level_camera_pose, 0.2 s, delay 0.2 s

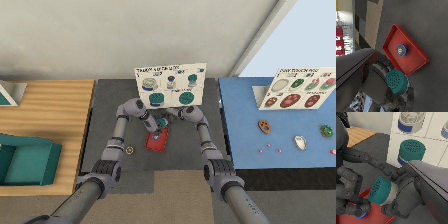R -21 851 262, -50 75 -44, -45 20 87, 33, tips 14 14 124, 23 78 126, 5 45 63, -12 43 56, -28 40 51. L -49 829 246, 61 72 32, -5 -37 93, 67, tips 14 -6 125, 24 -88 126, 5 -88 126, -12 -41 60, -27 -39 54. Base. Camera 933, 0 93 36, 100 0 0
R495713316450575456455520587033t500500500i500500500m500500500r500500500l500500500 L488707312561572532495463593067t500500500i500500500m500500500r500500500l500500500 B500500500

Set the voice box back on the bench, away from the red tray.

R495712315442576469463510593018t506537490i497465488 L488707312561572532435523572067t500501500m500501500r500501506l500501505
